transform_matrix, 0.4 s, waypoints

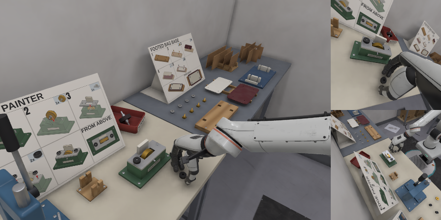R 575 -53 21, 0 0 -100, 92 -40 0, 41, tips 21 35 176, 34 97 178, 9 98 177, -14 57 94, -30 55 84. Camera 283 455 643, 52 -66 -54, -75 -66 8
matrix: 0.401 0.916 -0.003 0.575 0.916 -0.401 -0.001 -0.053 -0.002 -0.002 -1.000 0.021; gripper: 0.041; thumb: 0.021 0.035 0.176; index: 0.034 0.097 0.178; middle: 0.009 0.098 0.177; ring: -0.014 0.057 0.094; little: -0.030 0.055 0.084

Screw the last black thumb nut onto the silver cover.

matrix: 0.401 0.916 -0.005 0.574 0.916 -0.401 0.000 -0.052 -0.002 -0.005 -1.000 0.020; gripper: 0.030; thumb: 0.021 0.040 0.176; index: 0.034 0.088 0.178; middle: 0.009 0.091 0.177
